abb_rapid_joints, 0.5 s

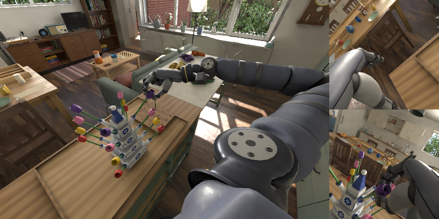R joints 71 109 -69 129 141 -26 -33, 419 -303 418, 33 49 -81, 76 37 53, 19, tips 15 30 124, 24 64 125, 6 64 125, -10 42 56, -22 41 51. L joints 81 58 -47 109 69 -99 41, 533 295 454, 0 0 -100, -100 0 0, 96, tips 15 12 123, 21 -106 124, 4 -106 125, -13 -107 122, -28 -104 102. Torso joints 825. Base. Head -46 43. Camera 107 -59 702, 51 -52 -68, -72 -70 0
T_ROB_R: MoveAbsJ [71.3,108.8,-68.8,129.2,141.4,-25.9,-32.7], vmax, fine, tool0;
T_ROB_R: g_MoveTo 19.1;
T_ROB_R: Set_thumb [15.1,29.9,124.0];
T_ROB_R: Set_index [23.8,63.5,125.2];
T_ROB_R: Set_middle [5.8,64.5,124.9];
T_ROB_R: Set_ring [-10.0,42.4,56.2];
T_ROB_R: Set_little [-21.7,41.4,51.0];
T_ROB_L: MoveAbsJ [81.3,58.0,-47.4,109.2,69.3,-98.6,40.8], vmax, fine, tool0;
T_ROB_L: g_MoveTo 96.0;
T_ROB_L: Set_thumb [15.1,12.0,123.1];
T_ROB_L: Set_index [21.1,-105.6,124.2];
T_ROB_L: Set_middle [4.0,-106.2,125.3];
T_ROB_L: Set_ring [-12.5,-106.9,121.5];
T_ROB_L: Set_little [-28.1,-104.4,102.2];
Set_torso [824.8];
Set_base [0.0,0.0,0.0];
Set_head [-45.8,43.0];

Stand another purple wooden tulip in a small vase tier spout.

T_ROB_R: MoveAbsJ [68.1,105.0,-71.5,129.9,137.8,-19.6,-33.3], vmax, fine, tool0;
T_ROB_R: g_MoveTo 4.3;
T_ROB_R: Set_thumb [16.2,45.2,119.6];
T_ROB_R: Set_index [22.5,55.7,123.0];
T_ROB_R: Set_middle [5.7,55.8,121.2];
T_ROB_R: Set_ring [-10.2,42.6,55.8];
T_ROB_R: Set_little [-21.2,40.7,51.3];
T_ROB_L: MoveAbsJ [81.3,57.9,-47.4,109.1,69.3,-98.6,40.8], vmax, fine, tool0;
Set_base [0.2,0.0,0.0];
Set_head [-45.7,43.0];
